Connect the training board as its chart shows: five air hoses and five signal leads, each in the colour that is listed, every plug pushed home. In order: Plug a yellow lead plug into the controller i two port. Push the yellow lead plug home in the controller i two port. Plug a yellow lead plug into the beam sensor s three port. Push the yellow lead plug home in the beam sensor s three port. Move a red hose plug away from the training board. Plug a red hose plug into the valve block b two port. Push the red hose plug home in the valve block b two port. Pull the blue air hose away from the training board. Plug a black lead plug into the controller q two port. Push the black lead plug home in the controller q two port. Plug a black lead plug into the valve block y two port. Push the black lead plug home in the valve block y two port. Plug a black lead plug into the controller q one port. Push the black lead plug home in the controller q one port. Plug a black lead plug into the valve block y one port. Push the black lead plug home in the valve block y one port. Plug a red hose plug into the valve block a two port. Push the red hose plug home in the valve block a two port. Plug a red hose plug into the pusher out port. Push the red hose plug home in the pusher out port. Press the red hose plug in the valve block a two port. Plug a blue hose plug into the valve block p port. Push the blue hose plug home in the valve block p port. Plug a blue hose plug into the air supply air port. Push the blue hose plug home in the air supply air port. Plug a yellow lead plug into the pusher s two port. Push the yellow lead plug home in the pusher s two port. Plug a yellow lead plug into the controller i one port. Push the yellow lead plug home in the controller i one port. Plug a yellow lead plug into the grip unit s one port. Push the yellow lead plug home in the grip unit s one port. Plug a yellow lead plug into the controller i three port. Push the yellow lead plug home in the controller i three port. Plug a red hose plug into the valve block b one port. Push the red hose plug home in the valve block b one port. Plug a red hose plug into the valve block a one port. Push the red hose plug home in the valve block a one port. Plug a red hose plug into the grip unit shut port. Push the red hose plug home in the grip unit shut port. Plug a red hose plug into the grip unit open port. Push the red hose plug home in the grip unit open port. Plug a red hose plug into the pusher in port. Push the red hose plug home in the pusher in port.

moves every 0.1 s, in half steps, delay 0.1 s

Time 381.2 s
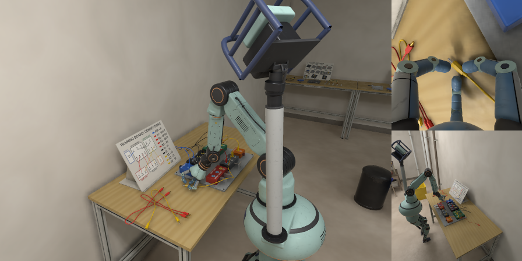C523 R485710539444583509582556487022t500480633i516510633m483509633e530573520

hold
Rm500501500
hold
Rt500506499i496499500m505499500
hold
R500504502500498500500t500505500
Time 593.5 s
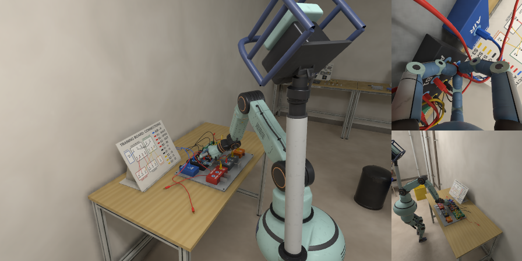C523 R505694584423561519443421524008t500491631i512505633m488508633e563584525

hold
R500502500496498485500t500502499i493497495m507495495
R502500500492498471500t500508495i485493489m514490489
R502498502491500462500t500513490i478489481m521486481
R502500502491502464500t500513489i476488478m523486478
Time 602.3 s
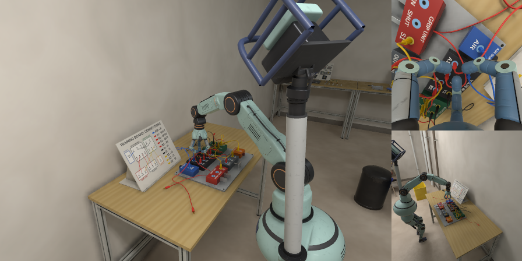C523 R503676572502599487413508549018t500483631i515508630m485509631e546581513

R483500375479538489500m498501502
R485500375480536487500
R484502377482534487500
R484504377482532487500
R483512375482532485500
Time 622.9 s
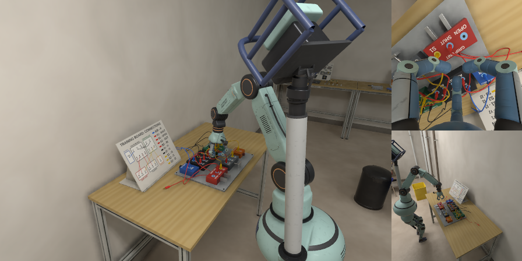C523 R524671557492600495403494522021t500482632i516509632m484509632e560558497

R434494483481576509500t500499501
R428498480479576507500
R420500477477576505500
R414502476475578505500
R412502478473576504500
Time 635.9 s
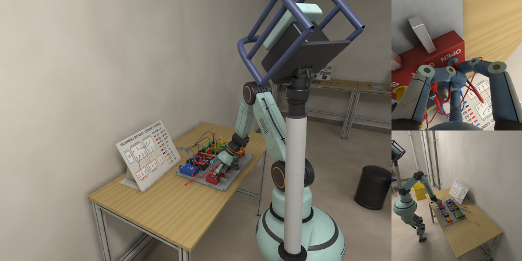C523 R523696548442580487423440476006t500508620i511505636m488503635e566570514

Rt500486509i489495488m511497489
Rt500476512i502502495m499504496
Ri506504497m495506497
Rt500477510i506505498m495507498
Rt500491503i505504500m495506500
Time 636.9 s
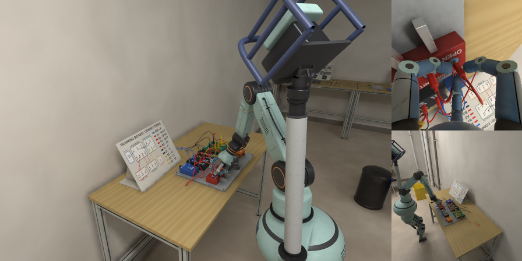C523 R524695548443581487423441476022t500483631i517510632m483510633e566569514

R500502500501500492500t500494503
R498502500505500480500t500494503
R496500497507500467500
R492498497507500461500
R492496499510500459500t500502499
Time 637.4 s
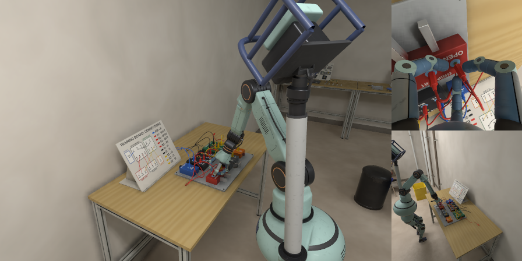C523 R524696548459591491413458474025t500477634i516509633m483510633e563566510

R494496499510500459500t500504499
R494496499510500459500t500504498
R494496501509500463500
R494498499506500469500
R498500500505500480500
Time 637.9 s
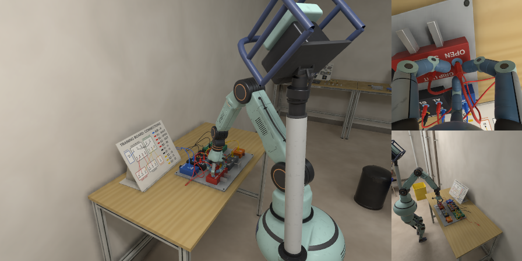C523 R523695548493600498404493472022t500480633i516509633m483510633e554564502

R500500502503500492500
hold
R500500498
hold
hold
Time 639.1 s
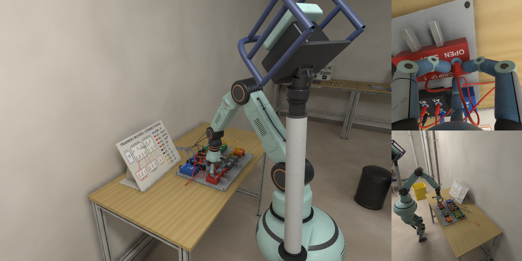C523 R523695548499600500404499472020t500482633i515509633m484510633e552565501

Ri495497499
Rt500504500i495498499m505497499
Rt500504500
Rt500504500i499500500m501499500
Rt500503498i494497496m506496496
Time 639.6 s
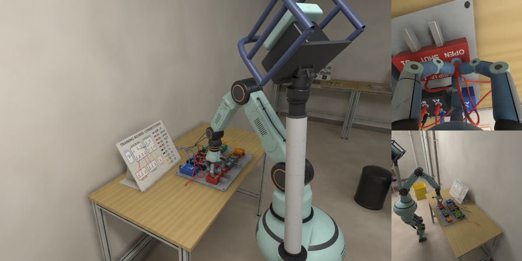C523 R523695548499600500404499472008t500488633i510506633m489507633e552565501

Rt500507494i488493491m512493491
R500502500t500509493i485491488m516491488
R500504500t500508494i487493490m514492490
R500510500t500506496i489494493m511494493
R500518500t500505497i491495494m509495494
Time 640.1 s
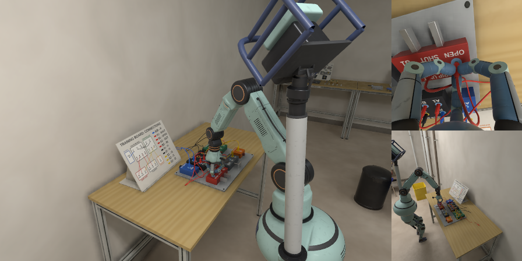C523 R523695548499600500404499472006t500489632i510505632m490506632e552565501

R500524500i490495493m510494493
R500528500t500507496i489494492m511494492
R500526500t500509495i486493491m513493491
R500518500t500510494i485492490m514492490
R500512500t500511493i483492488m516491489
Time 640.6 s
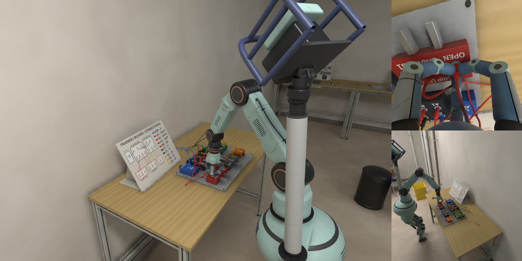C523 R523698548499600500404499472006t500489631i510504631m490505631e551566502

R500506500m516491488
R500500500
R500496500m516491488
R500496500i484492488m515492489
Rt500507496i488494492m511494493
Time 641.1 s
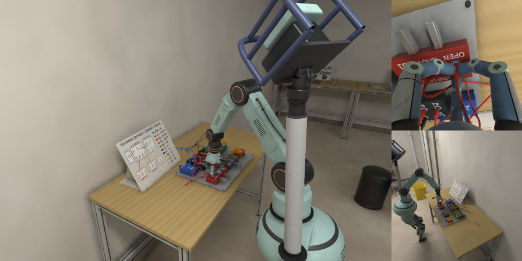C523 R523697548499600500404499472006t500489632i509504632m490505632e551566502

Rt500506496i490495493m510495493
Rt500506497i490496494m509495494
Ri491496494
Rt500504497i493497495m507496495
Rt500499499i499500498m501500498
Rt500493500i506504499m494504499
Rt500492500i508506500m492505500
Rt500493501i508506501m492505501
Ri504503501m496503501
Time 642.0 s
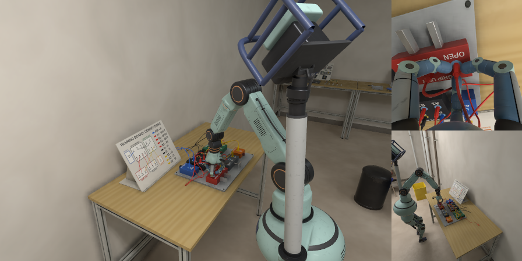C523 R523697548499600500404499472022t500481633i516509632m483509632e551566502

Rt500499500
hold
R500500500500502500500
R500500500500504500500
R500496500500510500500
R500490500500516500500
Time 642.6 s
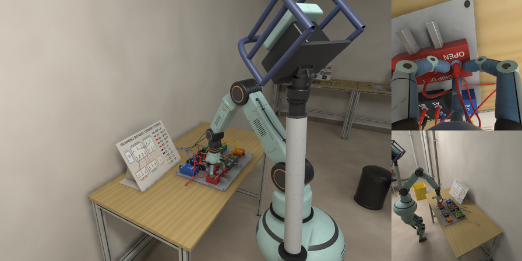C523 R523697548499600500403499475025t500479633i518510633m482511632e551566502

R500480498500522500500m500499500
R500470498498524500500
R500456500498518500500
R500442502500512500500
R500432500
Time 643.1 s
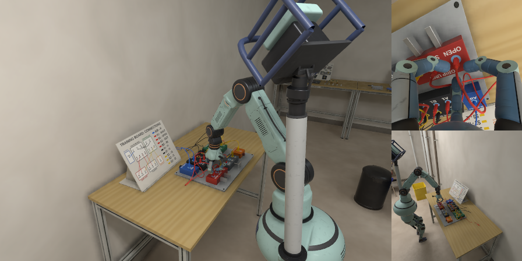C523 R523688548499600500400499492025t500479633i518510633m482510632e554561497

R500426500500502500500
R500438500
R500472500
hold
hold
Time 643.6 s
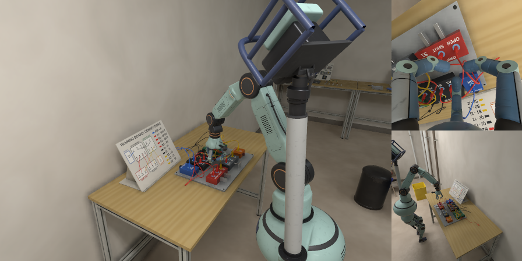C523 R523675547499600500400499494025t500479633i518510633m482510632e558556491

R500500500
R500496500
R500478500t500503499i496498498m503498499
R500460500t500501500i499500500m500501500
R500458500t500502499i497498498m503498498
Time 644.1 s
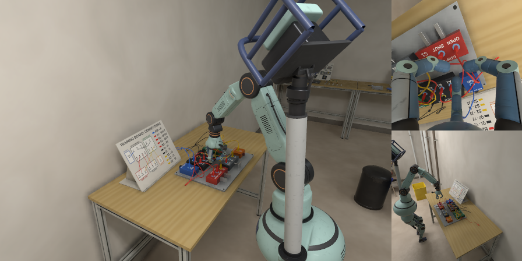C523 R523672548499600500400499494022t500481632i516510632m483509632e559554489

R500464500t500500501i501500501m500500501
R500458502m500500501
R500452502
R500468500
hold
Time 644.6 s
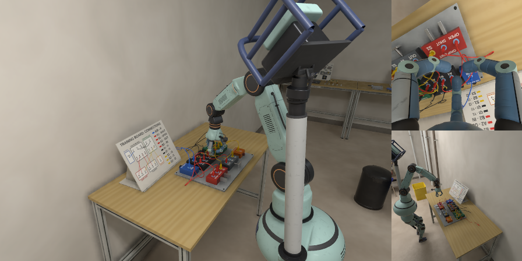C523 R523661548499600500400499494022t500481633i516509633m484509633e562551486

hold
hold
hold
B500499500
B500497500
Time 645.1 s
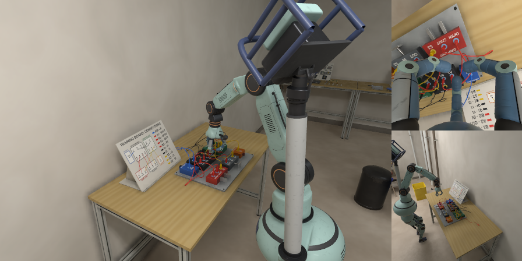C523 R523660548499600500400499494022t500481633i517509633m483509633e562551485

R500500500 B501495500
B501494500
B501492500
B501490500
B501488500
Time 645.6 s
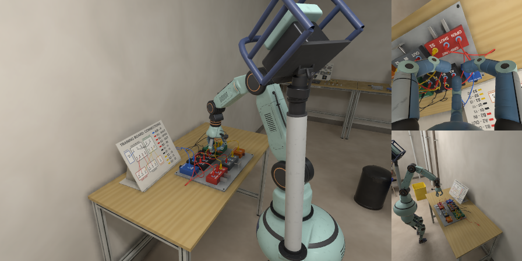C523 R524660551499600500400499494022t500481633i517509633m484509633e564551489

B501486500
B502484500
B502483500
B502481500
B502479500
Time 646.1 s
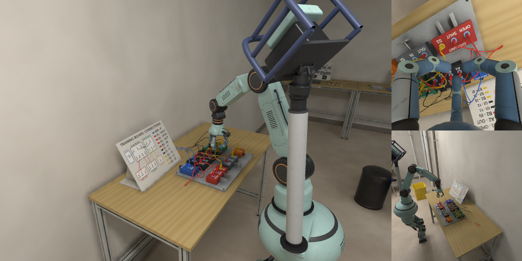C523 R528660559499600500400499494022t500481633i517509633m484509633e568551497

B502477500
B502476500
B503475500
B503474500
B503472500
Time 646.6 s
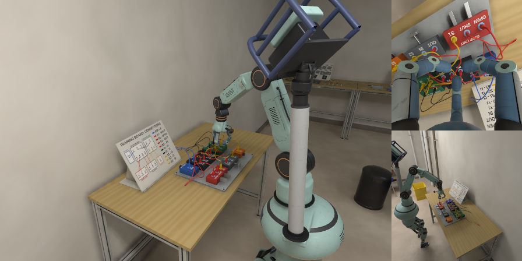C523 R534660571499600500400499494022t500481633i517509633m484509633e574551509

B503471500
B503470500
B503468500
B503467500
B504466500
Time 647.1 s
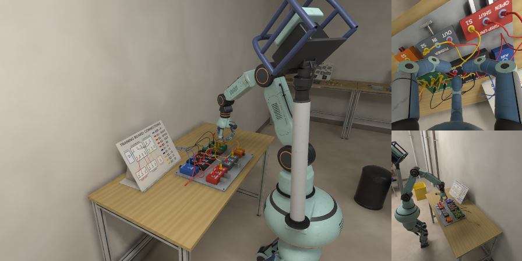C523 R542660586499600500400499494022t500481633i517509633m484509633e581551524

B504465500
B504464500
B503463500
B503462500
B504461500
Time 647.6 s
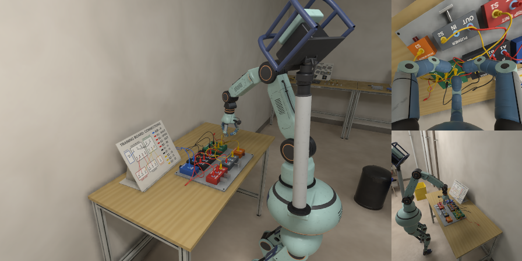C523 R551660604499600500400499494022t500481633i517509633m484509633e590551542

B504461500
B504461500
B504460500
B505460500
B505460500
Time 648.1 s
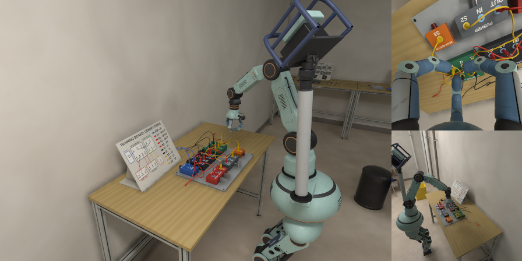C523 R559660622499600500400499494022t500481633i517509633m484509633e598551557

B504459500
B504459500
B504459501
B504460501
B504460500
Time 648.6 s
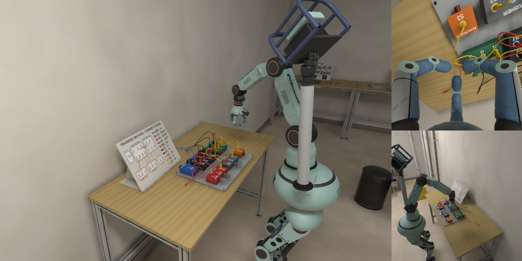C523 R569660642499600500400499494022t500481633i517509633m483509633e608551577

B504459499
B504459500
B504460500
B504461500
B504462500
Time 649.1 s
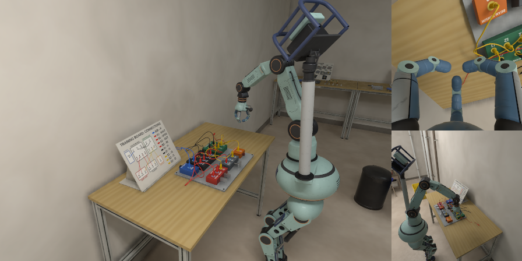C523 R580660663499600500400499494022t500481633i517509633m484509633e620551601

B504462500
B504462500
B504463500
B504465500
B504466500
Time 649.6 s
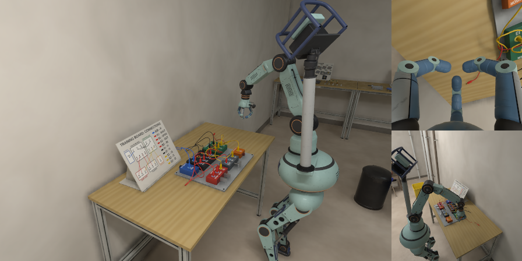C523 R588660680499600500400499494022t500481633i517509633m484509633e627551616

B503467500
B503468500
B503469500
B503470500
B503471500
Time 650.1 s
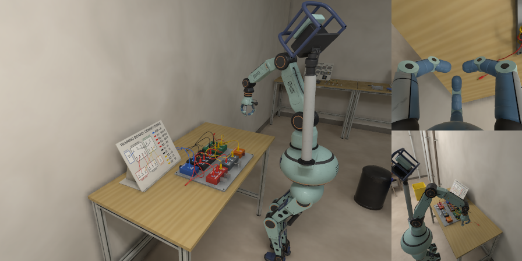C523 R596660696499600500400499494022t500481633i517509633m484509633e635551632

B503473500
B503475500
B502476500
B502477500
B502479500
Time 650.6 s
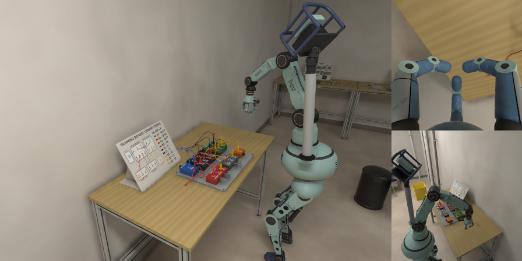C523 R603660709499600500400499494022t500481633i517509633m484509633e642551647

B502481500
B502482500
B502484500
B502486500
B501488500
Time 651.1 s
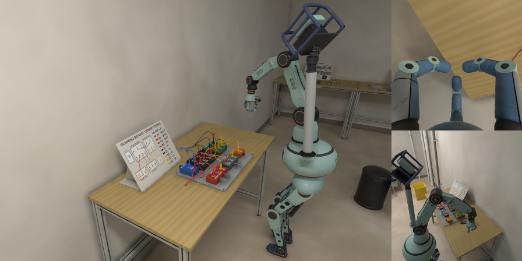C523 R607660718499600500400499494022t500481633i517509633m484509633e646551655

B501490500
B501491500
B501493500
B500495500
hold
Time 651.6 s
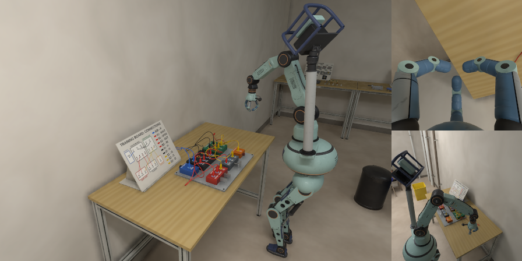C523 R609660722499600500400499494022t500481633i517509633m484509633e648551659

B500499500
hold
hold
hold
hold
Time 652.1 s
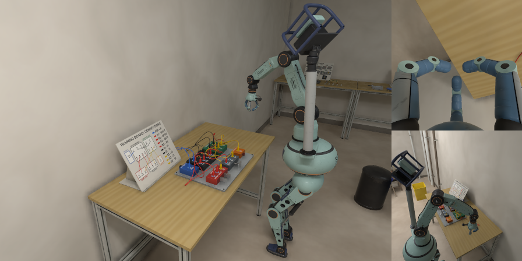C523 R609660722499600500400499494022t500481633i517509633m484509633e649551660

R490486499506486497500
R474472497513472494500
R445470491517462492500
R417476485522454489500
R393488484522454487500
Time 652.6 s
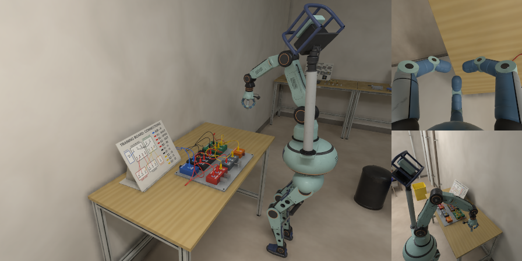C523 R598654721504599513406508468022t500481633i517509633m484509633e646550655

R379496484520456485500
R377500483516460484500
R379502482516464486500
R381512482516464484500
R385524485514464484500
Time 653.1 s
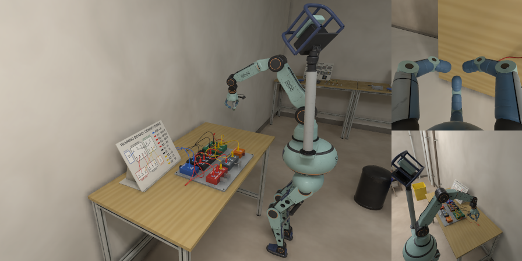C523 R565654716511594531426529439022t500481633i517509633m484509633e627560655

R391544485515466482500
R397564486515466482500
R413584488513468482500
R429596490512472483500
R444610493510474483500
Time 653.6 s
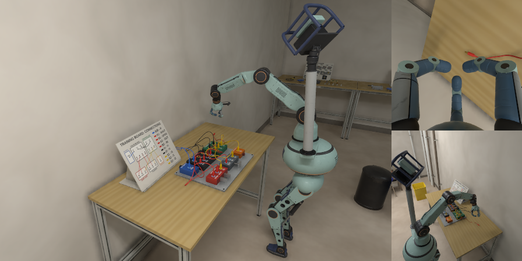C523 R540672713516587546454548425022t500481633i517509633m484509633e604583655

R460612495510476483500
R476590497508480487500
R490566499505488493500
R498572500503492494500
R498582500503492494500
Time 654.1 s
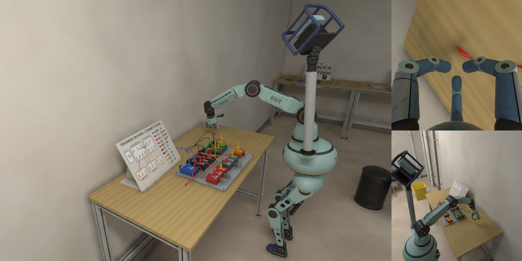C523 R534695713518582554472557422022t500481633i517509633m484509633e594601655

R498558500
hold
hold
hold
R506506513498498500500
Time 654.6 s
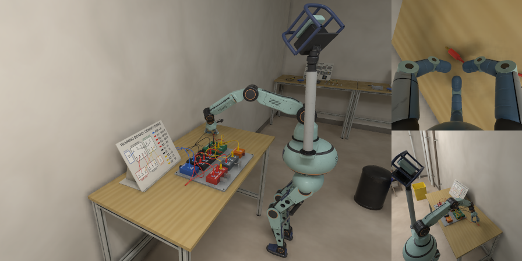C523 R533703712518582555474558422022t500481633i517509633m484509633e592606655

R511514524498496502500
R514522528498496502500
R514524528498496502500
R509520519
R505512511500498500500
